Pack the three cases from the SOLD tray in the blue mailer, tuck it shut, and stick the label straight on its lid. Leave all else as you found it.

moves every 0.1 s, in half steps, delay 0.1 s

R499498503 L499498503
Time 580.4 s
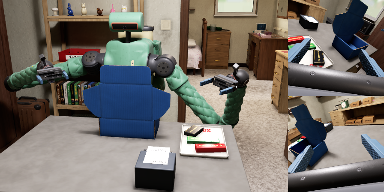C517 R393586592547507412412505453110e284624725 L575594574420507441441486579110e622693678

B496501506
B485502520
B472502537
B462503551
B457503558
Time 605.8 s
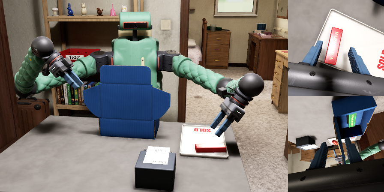C517 R432583548566574488517500598040e337608644 L566618508444583499497500600059e610608630

L480552500
L483556501500502500500
L492550502
L497546503e477528493
L500534504
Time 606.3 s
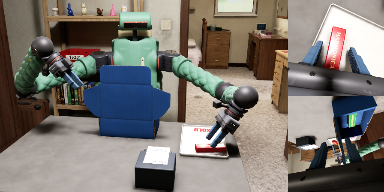C517 R432583548566574488517500598040e337608644 L562630507444583499498500600059e610615630

L500514504
hold
hold
L501496502
L501496502500500500471
hold
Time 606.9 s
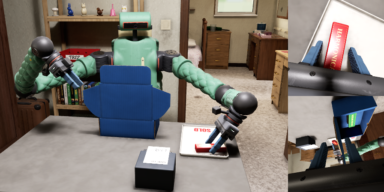C517 R432583548566574488517500598040e337608644 L562635507444583499498500600059e610618631

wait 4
L501496502500500500493
L501498502500500500504
hold
hold
L500478504
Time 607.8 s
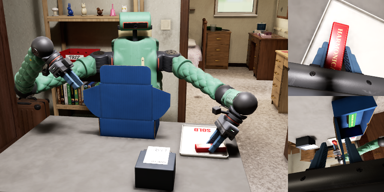C517 R432583548566574488517500598040e337608644 L562635507444583499498500600035e610618631

L497446508
L487426528
L470432558500504500500
L458446581500506500500
L450460592500506500500
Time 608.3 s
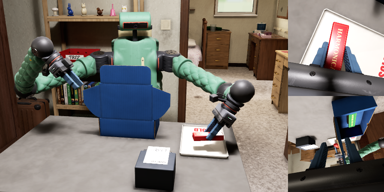C517 R432583548566574488517500598040e337608644 L558623513445583499499500600035e614615632

L450468592501506502500
L449468594501506502500
L447470591501508502500e511526515
L440470589501508502500e502526508
L430472583503508501500
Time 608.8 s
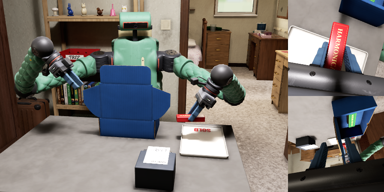C517 R432583548566574488517500598040e337608644 L544614538445583502504501600035e624621640

L421476572503506501500
L408482558500506500500
L401490544500506500500
L396492533501508502500
L396494524501506502500
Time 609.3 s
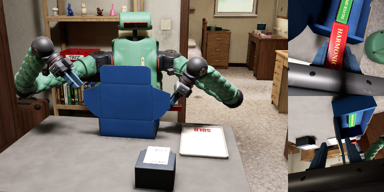C517 R432583548566574488517500598040e337608644 L521609555445583505510500599035e620624639

L393498521500506500500
L395500520500506500500
L401508519499506503500
L404528520499506503500
L432546514
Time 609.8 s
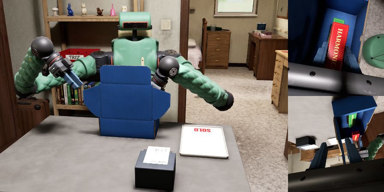C517 R432583548566574488517500598040e337608644 L493610560445583509516500599035e604625630

L468562508
L495562503
L503546503500500500500
L503524503
L501510502
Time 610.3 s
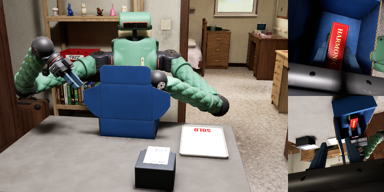C517 R432583548566574488517500598040e337608644 L483625562445583510517500598035e600633630

hold
hold
hold
L503496503500500500516
hold
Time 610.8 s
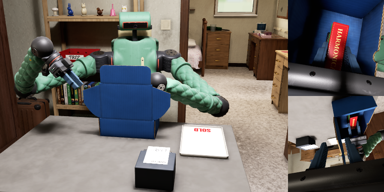C517 R432583548566574488517500598040e337608644 L483627562445583510517500598035e600634630

hold
hold
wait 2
L501478502
L501444502e483482486
L510414502e483466482
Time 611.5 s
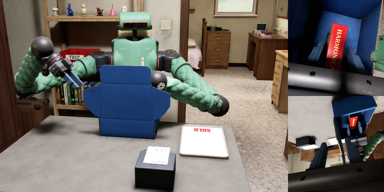C517 R432583548566574488517500598040e337608644 L483624562445583510517500598051e600633630

L521400503499500498500
L538394507498500496500
L553398509499500494500
L561406507498500492500
L566408505498500492500e534416502
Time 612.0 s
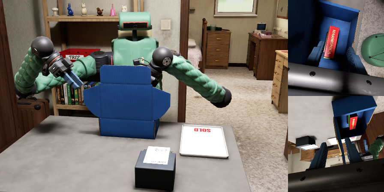C517 R432583548566574488517500598040e337608644 L492598563448585509517500598051e602619627

L569418492498500490500e536410506
L578420477498500490500e532400507
Re508504494 L575444457498500490500e524406509
L575466434498500490500e511418506
L570488417498500490500e487452495
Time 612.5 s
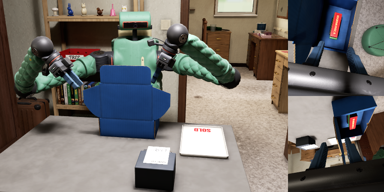C517 R432583548566574488518500598040e337608645 L511579555456590508518500598051e612594630

L560504411498500492500e469468486
L551512415498500492500e467464486
L541508432497500493500e466466485
L530506455e473482488
L514502483
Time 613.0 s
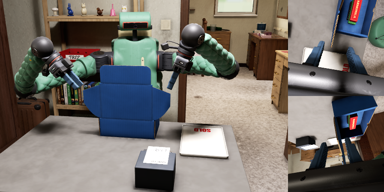C517 R432583548566574488517500598040e337608644 L526581534463593507518500598051e609580629

hold
hold
hold
L501498502
L501500502
L499500503
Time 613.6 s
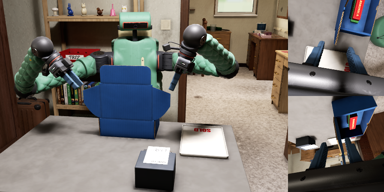C517 R432583548566574488517500598040e337608644 L527581532463593507518500598051e608579628

hold
hold
hold
R514508502500500500496 L495512503500498500484
R528520503 L489528505
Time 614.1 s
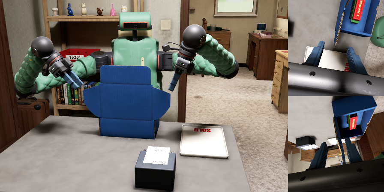C517 R432583548566574488517500598040e337608644 L526581532463593506518500598051e608580628

R533528500 L487538506
R530526499 L487536506
R526524499 L487530506
R522518501 L489524505
R513508500 L495512504
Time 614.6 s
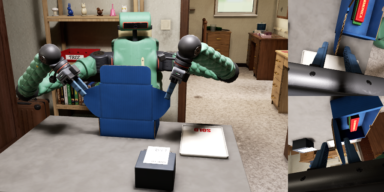C517 R440591547566574489517500598036e339612643 L522591533463593506517500599035e609585628

R507500501
hold
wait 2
L501498502
R501496502500498500464 L501498502500500500464
hold
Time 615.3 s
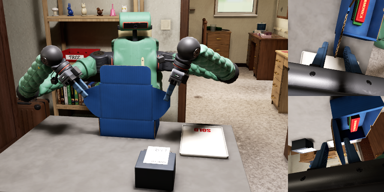C517 R441592547566574488517500598036e340613643 L521593533463593506517500599035e609586628

hold
hold
hold
hold
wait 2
R503496507500508500500 L503496507500492500500
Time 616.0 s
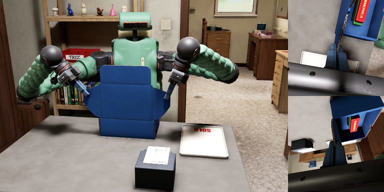C517 R441592547566574489517500599002e340613642 L521593533463593506517500599002e609586628

R506496513500522500500 L502496514500478500500
R508496516500532500500e483498515 L502496519500468500500
R508496518500536500500 L501496522500466500500
R508496518500536500500 L498498521500466500500
R509498515498536501500 L497498521500464500500
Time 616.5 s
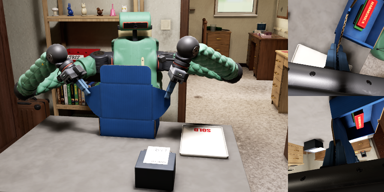C517 R442592550561574473540500591002e335612647 L522593537463593497493500600002e614587631

R511498515498536501500 L497498521498462501500
R512498516498536501500 L497498521498464501500
R513498518498536501500 L495498522498464501500
R515498517496534502500 L495498522496466502500
R514498516496534500500 L493500523496466502500
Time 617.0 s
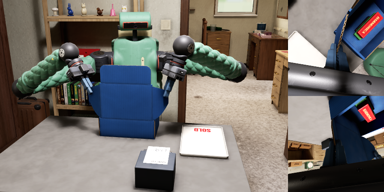C517 R444592554548573452569502572002e331610651 L520593542465592482459502591002e622587636

R516498515496534500500 L492500521496466502500
R516498515496534500500 L492500521496464502500
R517500514496534500500e517496483 L490500520496466502500
R517500512496536500500e519496480 L490500520495466503500
R517500512495534498500 L489500518495466504500
